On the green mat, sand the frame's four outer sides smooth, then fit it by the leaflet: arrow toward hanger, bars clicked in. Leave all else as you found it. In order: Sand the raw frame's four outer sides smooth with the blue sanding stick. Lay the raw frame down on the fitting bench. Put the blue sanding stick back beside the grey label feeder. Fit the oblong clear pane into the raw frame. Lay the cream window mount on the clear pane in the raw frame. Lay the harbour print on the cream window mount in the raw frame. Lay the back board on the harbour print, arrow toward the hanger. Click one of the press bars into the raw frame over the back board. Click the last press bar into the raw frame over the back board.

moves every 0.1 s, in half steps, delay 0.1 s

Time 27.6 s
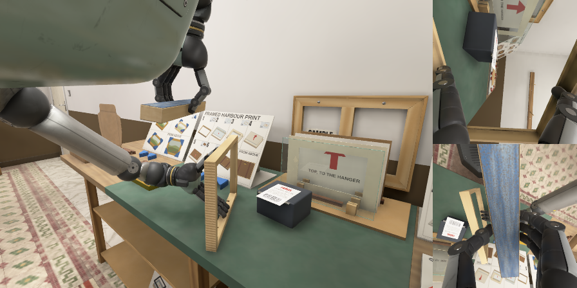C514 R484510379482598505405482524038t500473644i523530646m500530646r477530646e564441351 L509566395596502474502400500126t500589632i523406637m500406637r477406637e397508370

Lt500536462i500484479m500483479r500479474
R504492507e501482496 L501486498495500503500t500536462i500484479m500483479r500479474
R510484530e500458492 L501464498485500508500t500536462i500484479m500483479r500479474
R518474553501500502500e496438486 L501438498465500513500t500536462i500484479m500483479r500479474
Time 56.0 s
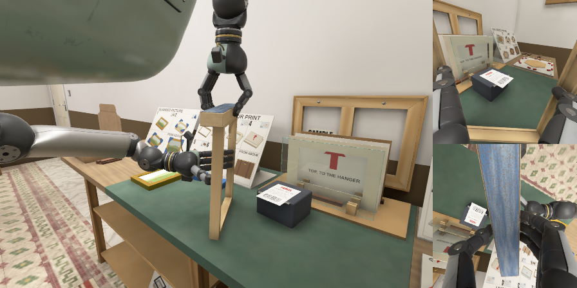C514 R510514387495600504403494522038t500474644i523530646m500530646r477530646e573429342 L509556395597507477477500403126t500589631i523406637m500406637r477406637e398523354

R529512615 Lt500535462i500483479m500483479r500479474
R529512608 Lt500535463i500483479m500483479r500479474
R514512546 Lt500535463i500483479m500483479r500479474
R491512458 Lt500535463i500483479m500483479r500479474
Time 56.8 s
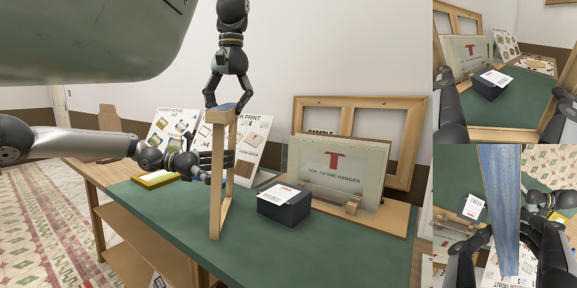C514 R511514391495600505403494523038t500474644i523530646m500530646r477530646e571431344 L510556395597507477477500403126t500589631i523407637m500407637r477407637e397524354

R480490419 Lt500535463i500483479m500483479r500479474
R488456469 Lt500535463i500483479m500483479r500479474
R474432509500500506500 Lt500535463i500483479m500483479r500479474
R445432525502500513500 Lt500535463i500483479m500483479r500479474
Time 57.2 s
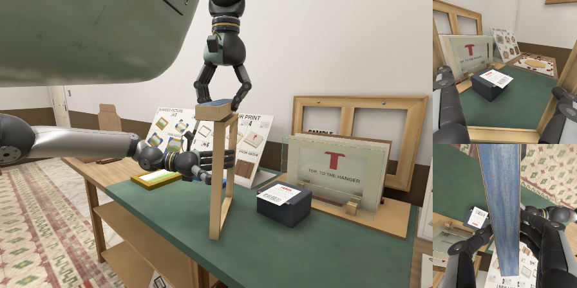C514 R507508379495600504403494523038t500474644i523530646m500530646r477530646e574430341 L510556395597508477477500403126t500589631i523407637m500407637r477407637e397524354

R421446527504500516500 Lt500535463i500483479m500483479r500479474
R408462523503500518500 Lt500535463i500483479m500483479r500479474
R433480514502500513500 Lt500535463i500483479m500483479r500479474
R474492505 Lt500535463i500483479m500483479r500479474
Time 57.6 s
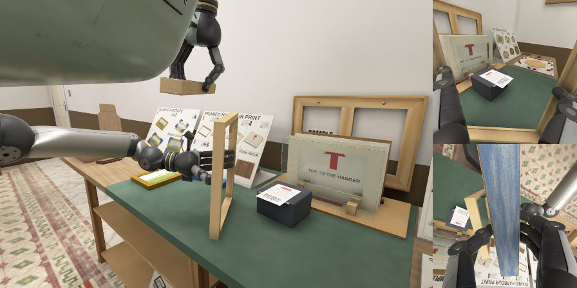C514 R490498384483598506404482522038t500474644i523530646m500530646r477530646e567426345 L510556395597508477477500403126t500589631i523407637m500407637r477407637e397524354

Lt500535463i500483479m500483479r500479474
Lt500535463i500483479m500483479r500479474
R503498497 Lt500535463i500483479m500483479r500479474
Lt500535463i500483479m500483479r500479474
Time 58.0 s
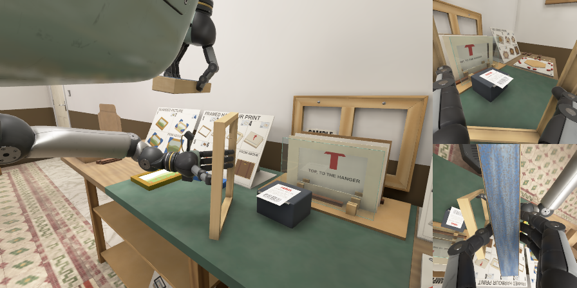C514 R489497384482598507404481522038t500474644i523530646m500530646r477530646e566426346 L510556395597508477477500403126t500589631i523407637m500407637r477407637e397524354

R514498494e512490489 Lt500535463i500483479m500483479r500479474
R534498489e529480473 Lt500535463i500483479m500483479r500479474
R563498483e547468453 Lt500535463i500483479m500483479r500479474
R588500476e561460434 Lt500535463i500483479m500483479r500479474
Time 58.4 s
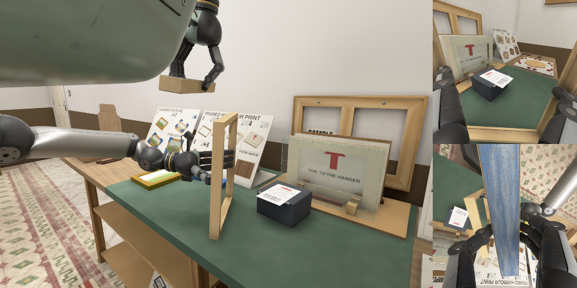C514 R493497383482598507404481522038t500474644i523530646m500530646r477530646e569424343 L510556395597507477477500403126t500589631i523407637m500407637r477407637e397524354

R608498473e571470423 Lt500535463i500483479m500483479r500479474
R617498470e577498422 Lt500535463i500483479m500483479r500479474
R620498468e572504419 Lt500535463i500483479m500483479r500479474
R622496469500498500500e561498412 Lt500535463i500483479m500483479r500479474
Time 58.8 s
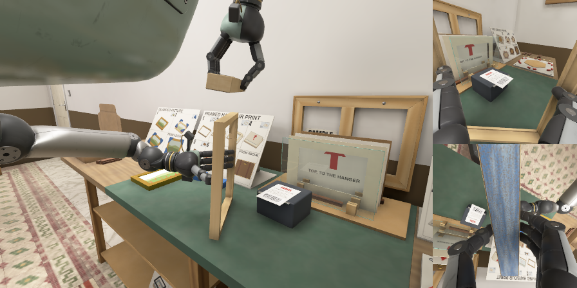C514 R517497377481598507404480522038t500474644i523530646m500530646r477530646e584419327 L510556395597508477477500403126t500589631i523407637m500407637r477407637e397523354

R613474470501494498500e544484413 L497494497501500502500t500535463i500483479m500483479r500479474
R602448473501492498500e526468418 L494474498505500504500t500535463i500483479m500483479r500479474
R575418478499488496500e501446434 L487450502521502506500t500535463i500483479m500483479r500479474
R544392484500484494500e474426453 L477438506542506514500t500535463i500483479m500483479r500479474
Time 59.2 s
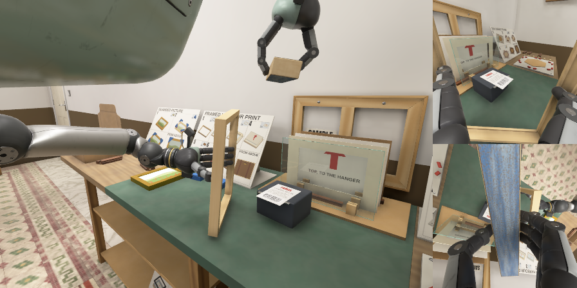C514 R542490372481598506404480518038t500474644i523530646m500530646r477530646e595416307 L510553395597511477477503403126t500589631i523407637m500407637r477407637e396524353

R518376489502482494500e458418467 L470442510555512520500t500535463i500483479m500483479r500479474
R502372492502480494500e445414475 L468458511560516524500t500535463i500483479m500483479r500479474
R502388492500474492500e439420482 L469478512559518526500t500535463i500483479m500483479r500479474
R505414489502466492500e445438490 L472498511557522525500t500535463i500483479m500483479r500479474
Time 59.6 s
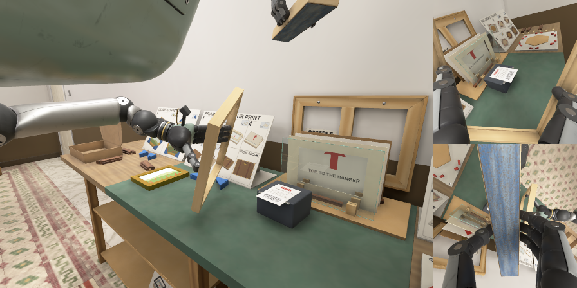C514 R546464369483598505401483503038t500474644i523530646m500530646r477530646e588400296 L503543397591536478465537414126t500589631i523407637m500407637r477407637e386517359

R505484489502466494500e478478498 L472516511557526525500t500535463i500483479m500483479r500479474
R503566488502470494500e516520511 L472528509555530526500t500535463i500483479m500483479r500479474
R503614488502474494500e539548522 L474540509552532528500t500535463i500483479m500483479r500479474
R503622490501478496500 L476548510550536527500t500535463i500483479m500483479r500479474
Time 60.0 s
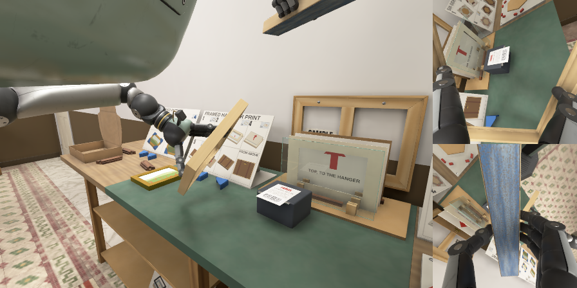C514 R547468367488599502403488478038t500474644i523530646m500530646r477530646e584395295 L497548400577561482440559446126t500589631i523407637m500407637r477407637e383507367

R501620490501482496500 L472554509546538528500t500535463i500483479m500483479r500479474
R500622487503482497500 L470558510543540529500t500535463i500483479m500483479r500479474
R497620489503480497500e530562534 L471558508541544531500t500535463i500483479m500483479r500479474
R497620489502480499500e526570541 L472556509539546532500t500535463i500483479m500483479r500479474
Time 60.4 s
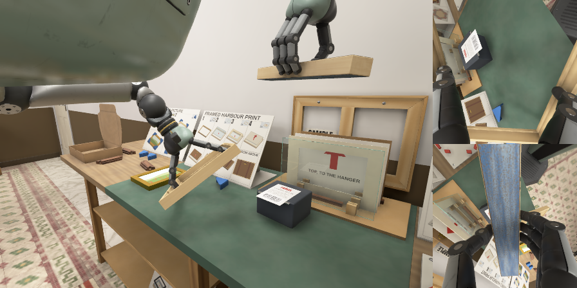C514 R548495365490600501407491464038t500474644i523530646m500530646r477530646e592406300 L490562403556582487417555489126t500589631i523407637m500407637r477407637e387501373

R501620490502482499500e524574538 L474550509535548531500t500535463i500483479m500483479r500479474
R503620490503482497500e522584540 L472546509532550532500t500535463i500483479m500483479r500479474
R501620490501480496500e515582542 L472548509527552535500t500535463i500483479m500483479r500479474
R499620489501480496500e509580540 L472554509523552534500t500535463i500483479m500483479r500479474
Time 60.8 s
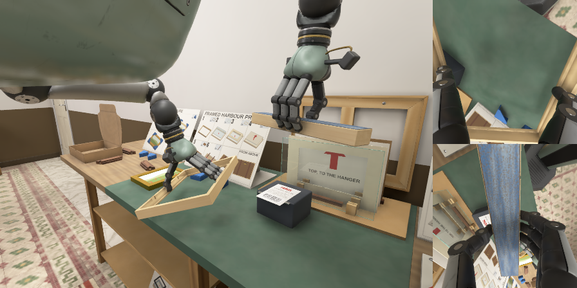C514 R548523364492600501414494450038t500474644i523530646m500530646r477530646e598423309 L484574405530595493411531534126t500589631i523407637m500407637r477407637e395495378

R500620492503482497500e501576538 L475556507520548531500t500535463i500483479m500483479r500479474
R500618492503482497500e504580528 L477554506515540527500t500535463i500483479m500483479r500479474
R499620489503480497500e498586529 L485546502508528521500t500535463i500483479m500483479r500479474
R499620489503480497500e495588526 L492536500505516512500t500535463i500483479m500483479r500479474
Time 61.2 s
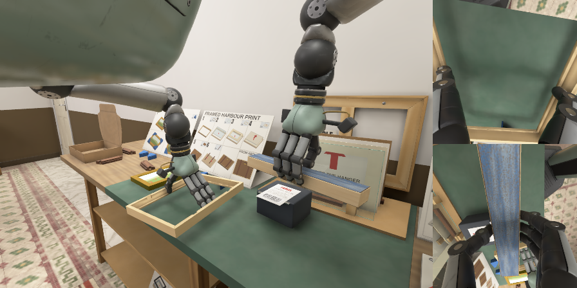C514 R549550363495600500422496438038t500474644i523530646m500530646r477530646e599440316 L479586408507600500424505565126t500589631i523407637m500407637r477407637e408493381

R500610492503482497500e493578523 L494528498503508505500t500535463i500483479m500483479r500479474
R500596494503486497500 L496524499t500535463i500483479m500483479r500479474
R499576496503490497500 L495516496t500535463i500483479m500483479r500479474
R499556498502494499500 L497504497t500535463i500483479m500483479r500479474
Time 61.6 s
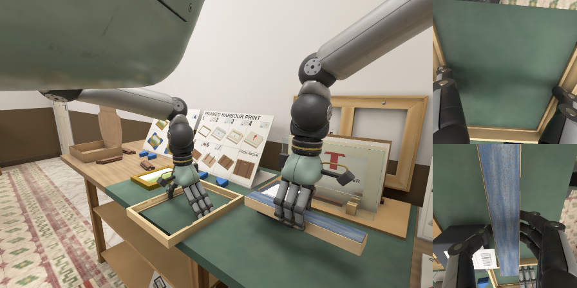C514 R550574361497600501430499428038t500474644i523530646m500530646r477530646e598457321 L478592408502600501428501569126t500590631i523407637m500407637r477407637e413495380

R499546498 L497504497501500498500t500535463i500483479m500483479r500479474
R499542498500498500500 Lt500535463i500483479m500483479r500479474
R496536499 Lt500535463i500483479m500483479r500479474
R496530499e494532500 Lt500535463i500483479m500483479r500479474
